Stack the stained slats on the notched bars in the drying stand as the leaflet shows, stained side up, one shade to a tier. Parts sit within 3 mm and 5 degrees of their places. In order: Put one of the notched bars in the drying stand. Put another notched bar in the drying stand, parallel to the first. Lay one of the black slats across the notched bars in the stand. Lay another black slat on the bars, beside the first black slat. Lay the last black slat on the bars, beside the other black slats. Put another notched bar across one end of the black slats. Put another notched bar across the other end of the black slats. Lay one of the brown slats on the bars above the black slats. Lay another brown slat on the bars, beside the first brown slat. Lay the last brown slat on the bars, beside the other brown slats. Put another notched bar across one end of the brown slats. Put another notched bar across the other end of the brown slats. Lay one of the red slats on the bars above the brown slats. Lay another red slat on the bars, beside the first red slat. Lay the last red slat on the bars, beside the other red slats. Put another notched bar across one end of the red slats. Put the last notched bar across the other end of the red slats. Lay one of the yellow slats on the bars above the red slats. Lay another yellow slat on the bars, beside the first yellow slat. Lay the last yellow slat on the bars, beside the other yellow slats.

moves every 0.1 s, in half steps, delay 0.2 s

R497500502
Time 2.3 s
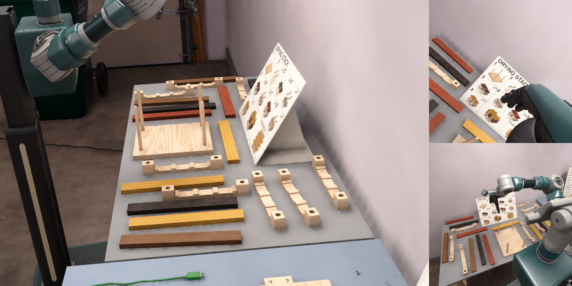C526 R460591681500600500598500520096t515488623i521606624m504606625r487607622l472604602e446558594

hold
Ri501500500r500489501l500498501
Ri502500500m501500500r500458494l502476507
Ri502500500m502500500r502437467l506446496
Rm502500500r503450448l507439468
Rl505462455
Rl501489465
Rl500500486
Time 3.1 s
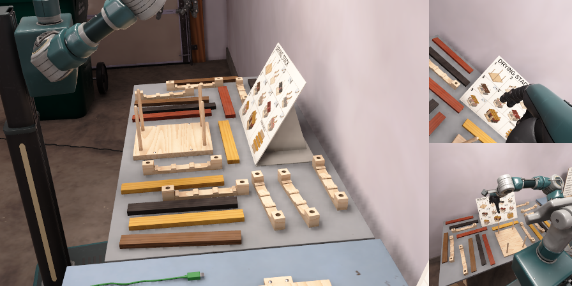C526 R460591681500600500598500520096t515488623i523605624m506606625r489543590l477549597e446558594

Rr500500495l501500495
R499500498l501501496
R505502485r500501497l500501497e508518483
R515508461501500502500e515542464
R528516436504502502500e519566442
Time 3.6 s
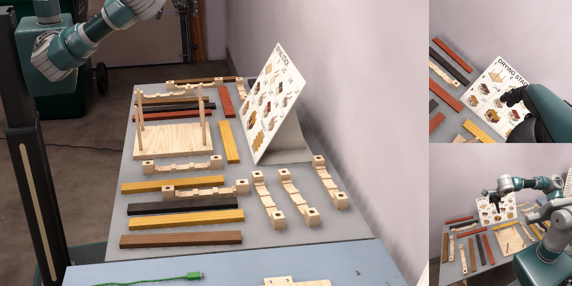C526 R461591681500600500598500520096t515488623i523606624m506606625r490540567l479538561e446558594

R534524413504504502500e516582425
R536530398501506502500e508592418
R533534390500510500500e497594418
R528534393496512498500e486584423
R518530407494512499500e480566437
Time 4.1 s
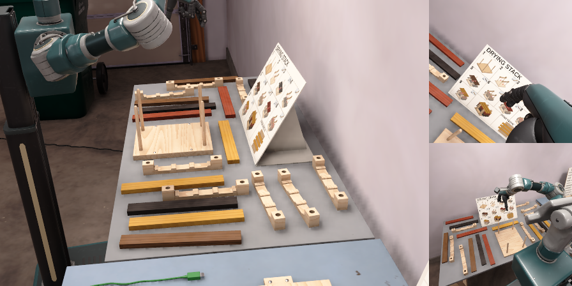C526 R469596662499600503598501518096t515488623i523606624m506606625r490541566l479539559e450576578

R509522434494510499500e483546456
R502512467e489524476
R499504491497502499500
hold
hold
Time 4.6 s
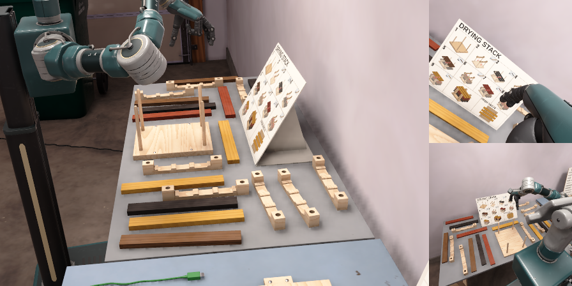C526 R474603640500600501600500509096t515488623i523606624m506606625r490541566l479539559e446592564

hold
R497498502
R495498503
hold
R495498503
hold
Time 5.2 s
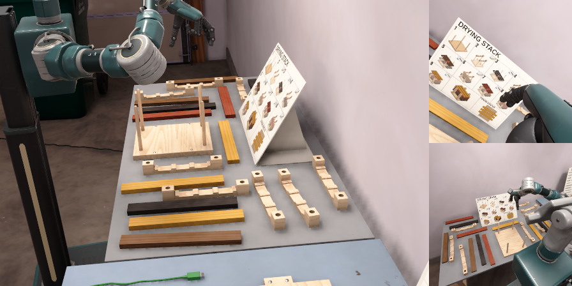C526 R474603640500600500600500508096t515488623i523606624m506606625r490541566l479539559e446591564

hold
R507506488500498500500t500502500i500495501m500498500e486502478
R519516474500494500500t500507501i500490501m500493500e470506455
R530536454502482499500t500512501i500486501m500488500e453524435
R538556442502468499500t500514501i501488500m500488500
R539566439502462499500t500511500i501489500m500488500
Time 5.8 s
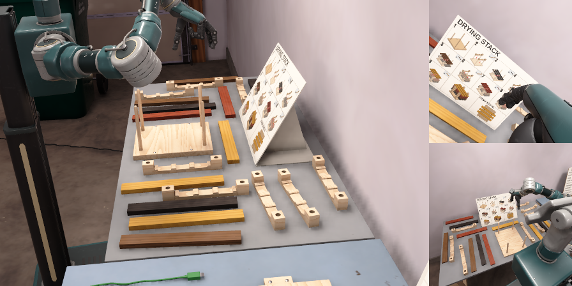C526 R477606637500600500599500512092t515492624i523597626m506602625r490541566l479539559e443591560

R538564444502462499500t500510500i500489500m500488500
R535562448499462498500t500511500i500488500m500488500
R531560449499462498500t500513500i500489500m500488500
R527558449501462497500t500511500i500495500m500489500
R523556447502462499500t500503500i500496500m500495500
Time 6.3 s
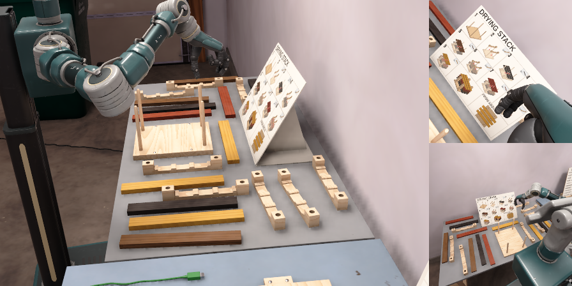C526 R487623621500600500589500546054t515511624i524578626m506582625r490541566l479539559e428603543

R518556447502462499500t500502500m500497500
R514556448501462497500i500497500m500498500
R511556447499462498500t501512498i499494499m500494498r500500498l500500498
R508556447500462500500t500502500i500499500m500499500r500500499l501500500
R503556446500462500500i500502500m500501500l500500501
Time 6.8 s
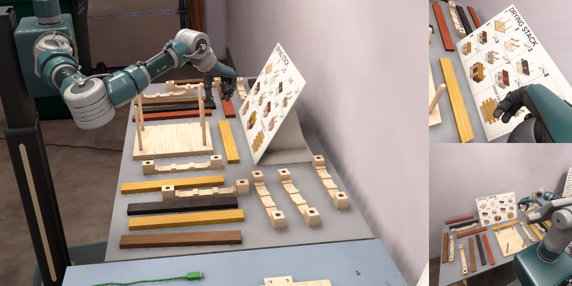C526 R493639606501600501567499574039t515519624i524572626m506573625r490541566l479539559e417607536

R497556445499462498500r500500501
R493556445499462498500
R489556443499462498500
R488558441500462500500
R484558439500462500500
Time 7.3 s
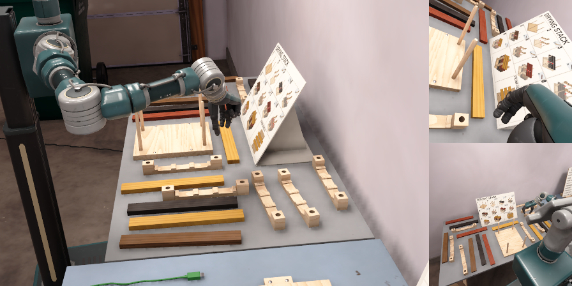C526 R494655591500600501537499593037t515521624i524573625m506573625r490540566l478539560e413610534

R483562437499460498500
R481562434499462498500
R480562437498466501500
R482558443498470501500
R486546461499482498500
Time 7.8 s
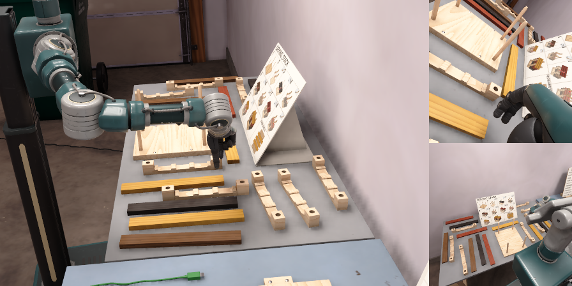C526 R490671573501600502503498600037t515521624i524573625m506573625r490540566l478539560e413613534

R492532477499494498500
R495516489
R497504499
hold
hold
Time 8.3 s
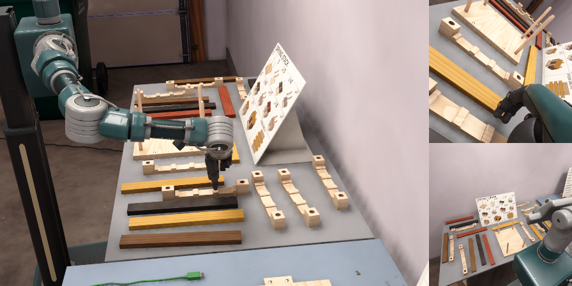C526 R488681565501600502492499600037t515521624i524573625m506573625r490540566l478539560e414616535

hold
hold
hold
R499498503
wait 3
R497510502
R497522502499500503500
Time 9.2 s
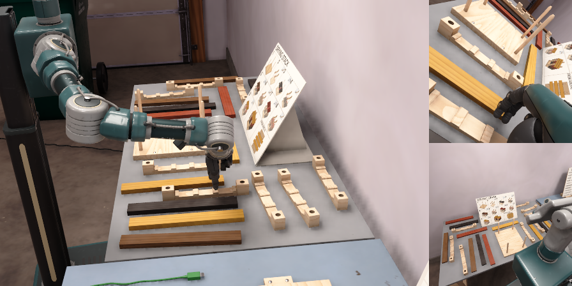C526 R488681566501600501492499600037t515521624i524573625m506573625r490540566l478539560e414616535

R498528504
R498528504
R497522502
R496514501
hold
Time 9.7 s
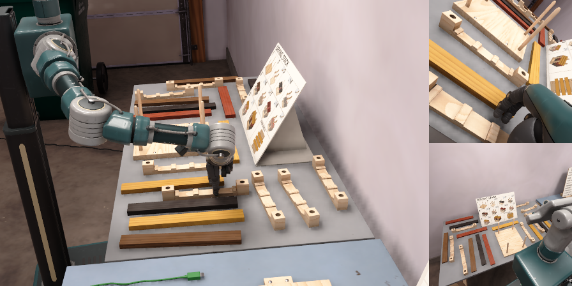C526 R488687566499600501492499600037t515521624i524573625m506573625r490540566l478539560e415619537

hold
hold
R498500501
R498504501
R498506501
R498508501
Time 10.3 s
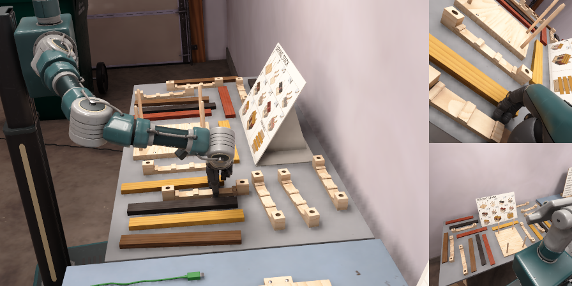C526 R488689566499600501492499600037t515521624i524573625m506573625r490540566l478539560e415619537

R497510502
R498498501
Rm500501501
R498498501
hold
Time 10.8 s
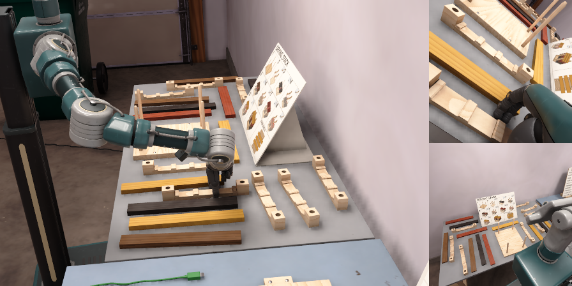C526 R488690566499600501492499600037t515521624i524573625m506572625r490540566l478539560e416620537

hold
hold
R497498502t500503500i500498500m500497500
R497496502t500508500i500492500m500492500
Rt500506499i500497500m500497499
Rt501520495i499490498m500490497r500500498l501501498
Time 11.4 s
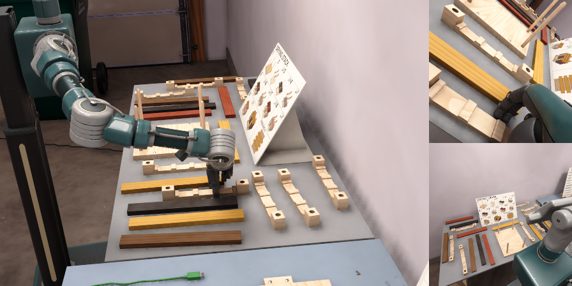C526 R488690566499600501492499600037t515521624i524572625m506572626r490540566l478539560e416620537

Rt503531488i498485495m500485493r500500497
Rt504533486i498482494m499482493l501500497
Rr500500497l501500497
R498494504i498482494r500500497
R491480515r500500497l500500498
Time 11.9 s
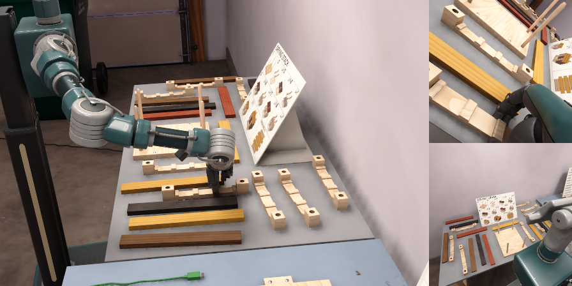C526 R488690566499600501492499600022t515530623i524567625m506567625r490541564l479540558e416620537

R485460531t503531487r500500497l500500498
R477442553
R469432570r500501497l500501498
R464432581501500502500
R464432583
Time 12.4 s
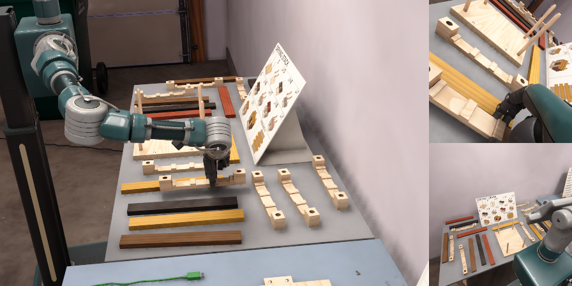C526 R486682572500600501492499600022t515530624i524567625m505566625r491540559l479540554e413617535

R465432582r499501498l500501498
R464432583
R464434583
R464434583
R464434583
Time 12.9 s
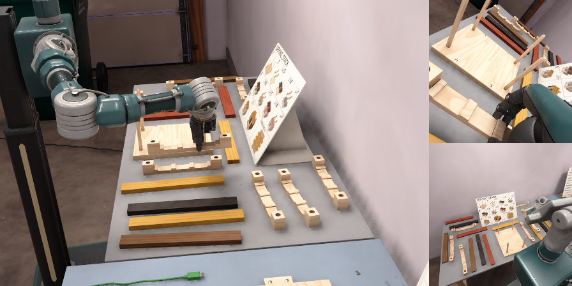C526 R476664594499600501492499600022t515530624i524566625m505566625r490542556l478541551e409612533

R464436583e524496511
R463438586e531494515
R463442586
R464452583
R468464576
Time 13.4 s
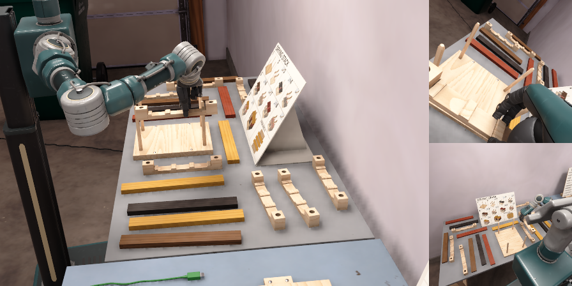C526 R467646616499600501492499600022t515530624i524566625m505566625r490542556l478541551e415611535

R476490551
R485512529
R492514510
hold
R498500501
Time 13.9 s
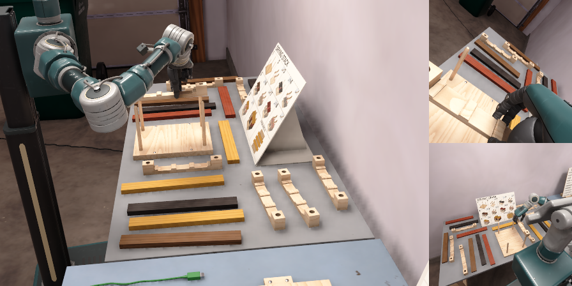C526 R460641632499600501492499600022t515530624i524566625m505566625r490542556l478541551e424612541

hold
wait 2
R498504501500498500500
R497508499501498502500
R497510499501498502500
R497510499
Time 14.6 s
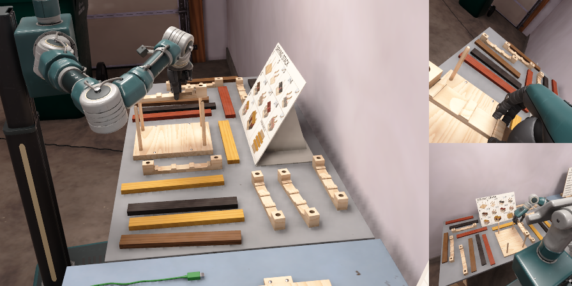C526 R460642632499600501492499600022t515530624i524566625m505566625r490542556l478541551e424613541

R498512501
R498514501
R498516501
R497518502
R497524502
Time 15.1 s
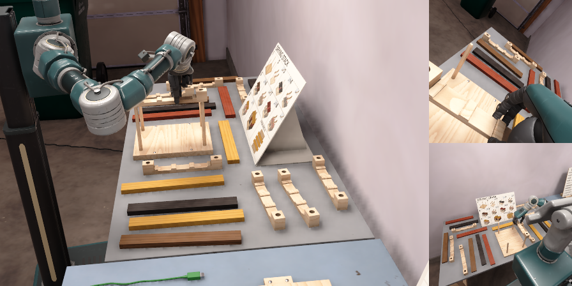C526 R460645632498600502491498600022t515530624i524566625m505566625r490542556l478541551e423614540

R497532502
R497548502
R497562502t502531487m500483493r500501500
R497574502
R497582502
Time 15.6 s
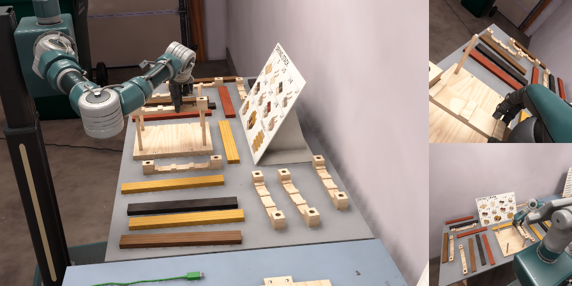C526 R460654632498600502491498600022t515530624i524566625m505566625r490542556l478541551e422616540

R496586501e494520502
R496582501e497516502
R496566501
R496548501
R496530501
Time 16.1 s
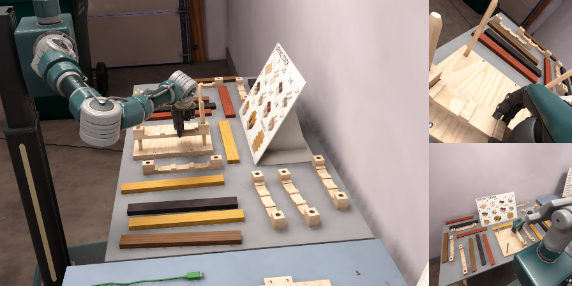C526 R460676632498600502491498600022t515530624i524566625m506566625r490543556l478541551e420622540

R497522502
R497514502
R496508501
hold
hold
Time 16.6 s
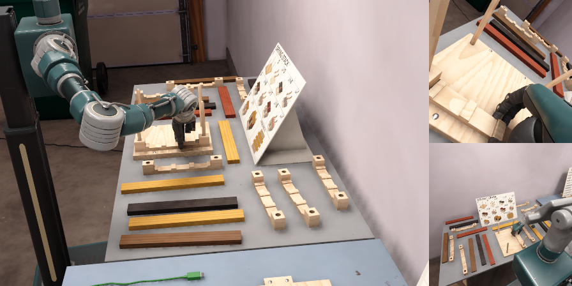C526 R460685632498600502491498600022t515530624i524566625m506566625r490543556l478541551e420624541

Rt501517495i499491498m500491497
R497500502t500501500i500499500m500499500
Rt500499500i500501500m500501500
R496498501t500499500i500502500m500502500
R496496501t500499500i500502500m500502500
R498490501t500498500i500502500m500502500
R499470503t500493500i500505500m500505500r500500503l500500502
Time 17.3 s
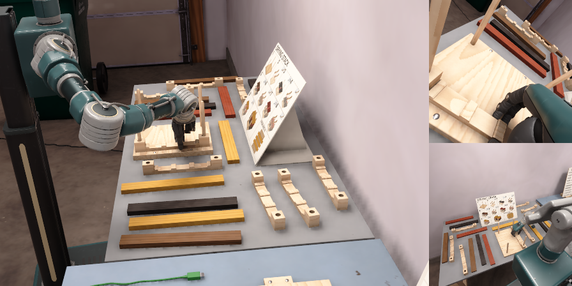C526 R460685632498600502491498600027t515527624i524569625m506569625r490543556l478541551e420624541

R499444503t500494500i500504500m500504500r500499504l500499503
R500416500i500502500m500502500r500498507l501498506
R501398497
R505392492500502500500r500500503l500500503
R510400482501504502500r500500502l500500502
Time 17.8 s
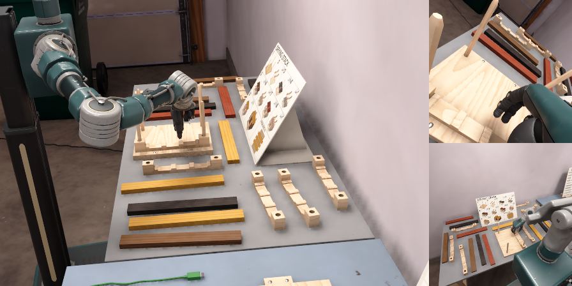C526 R460671632498600502491498600038t514521624i524573625m506573625r490541562l479540556e420621540

R527438454500516500500r500500502l500500502
R543482427500528500500
R550510412500534500500r500500502
R552522408498536501500
R555524412497538499500
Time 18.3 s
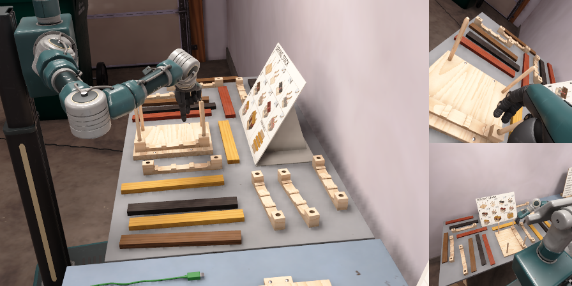C526 R467654619498600503506497600038t514521624i524573625m506573625r490541565l478540559e415614536

R553524417499538498500
R556522421499538498500
R558524424497538499500
R562524431497538499500
R563522435499540498500
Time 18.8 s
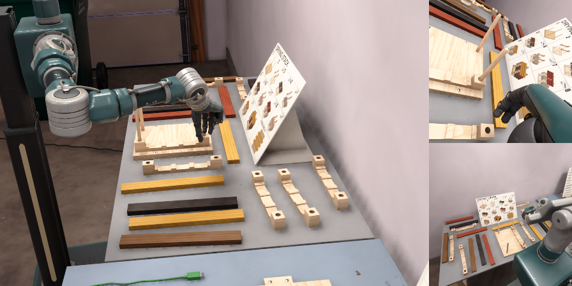C526 R483661596499600503540498592038t514521624i524573625m506573625r490541566l478540559e406610531

R566522440499540498500e512502504
R571522444499538498500
R577520450499538498500
R580522455499538498500
R586522456497538499500
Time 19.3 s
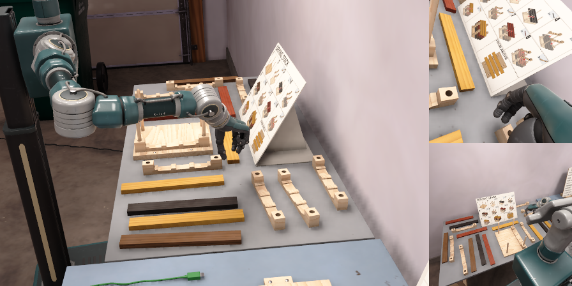C526 R502668579499600503570498571038t514521624i524573625m506573625r490541566l478540559e409611532

R590522458497540499500
R594522460498540497500
R595522462498538497500
R590518465497532499500
R578518470497528499500
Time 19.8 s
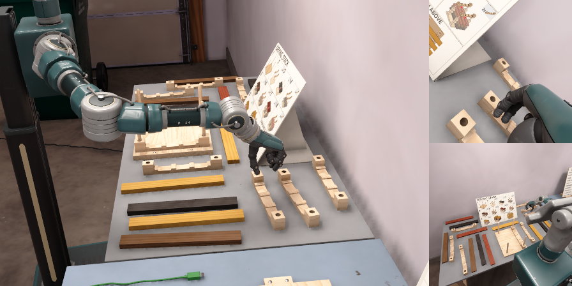C526 R527675566500600502591499541038t514521624i524573625m506573625r490541566l478540559e422618540

R553518479498520497500
R528518489498512497500
R511508498499506498500
hold
R498498504
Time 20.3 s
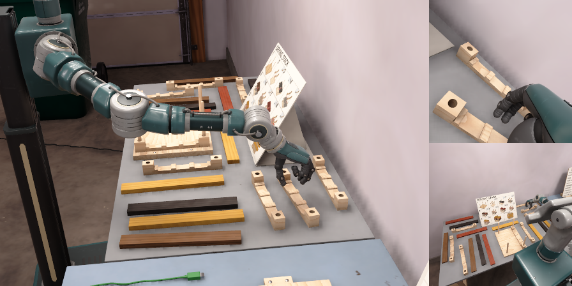C526 R542680559500600502597499523038t514521624i524573625m506573625r490541566l478540559e436622553

hold
R497500502
R499510503
R498522501
R498530501
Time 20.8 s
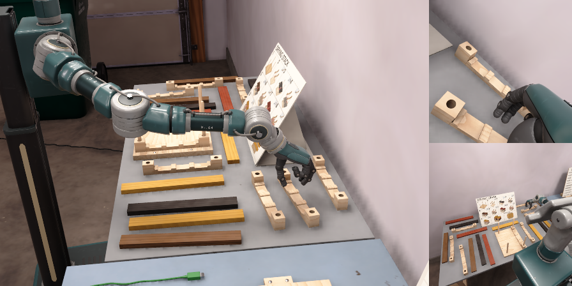C526 R543681560501600502597499522038t514521624i524573625m506573625r490541566l478540559e437623554

R498530501499502498500
R498526504
R495520503
R497510502
hold
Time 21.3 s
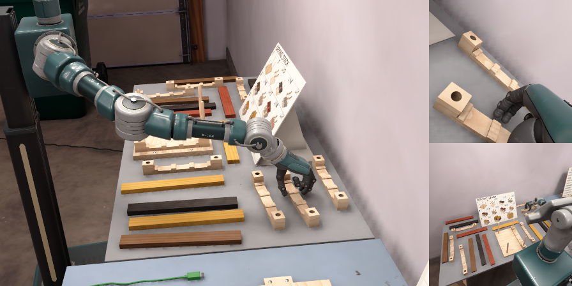C526 R543689560501600501598499522038t514521624i524573625m506573625r490541566l478540559e438626557

hold
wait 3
R494496502
hold
hold
hold
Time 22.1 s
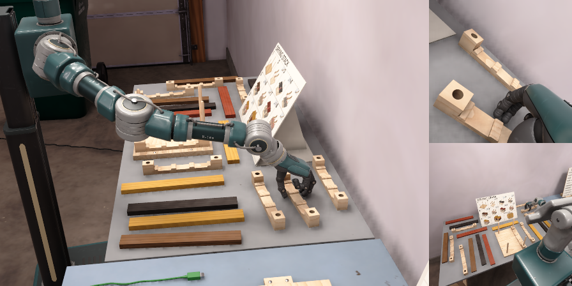C526 R543690560501600501598499522038t514521624i524573625m506573625r490541566l478540559e438627557

Rt501502500i500497500m500497500
Rt501508500i500492500m500492500
Rt500503500i500497500m500498500
Rt501509499i499496499m500496499r500500498l500500499
Rt502521494i498490497m500490496r500500497l500500498
Rt503533487i498483495m499483493l501500497
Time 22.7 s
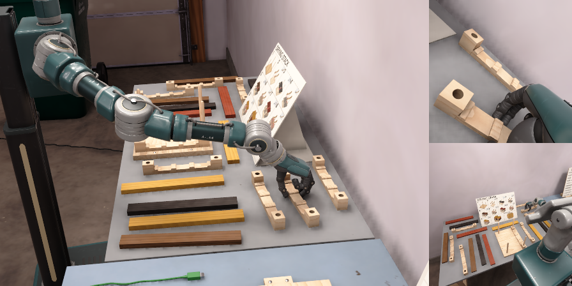C526 R543690559501600501598499522028t515525624i524568625m506568625r490541566l478540559e438627557

R495494503t503532486i498482494r500500497
R494472506m499483493r500500497l501501498e500484493
R489448509500498500500t503531487i498482494r500500497l500500498
R478426524500490500500r500500497l500500498
R463416539500482500500l500500498
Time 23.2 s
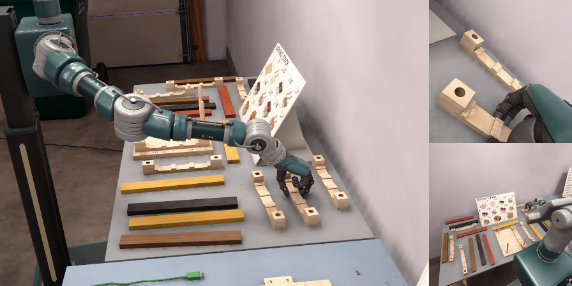C526 R543688560501600501598499522022t515530623i523567625m505566625r490541562l479540556e437625555

R451416553500478500500m500484493r500501497l500501498
R444428561500476500500
R440438568501474502500
R437444572501472502500r500501498l500501498
R434448574501470502500
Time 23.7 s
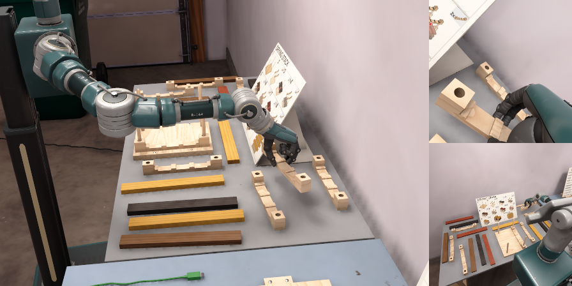C526 R533668570501600501593498537022t515529624i523566625m506566625r490541558l479541553e429618545

R432452575501470502500e479480483
R433456577503470501500
R432460578501470502500
R432464578500468500500
R432464578500468500500
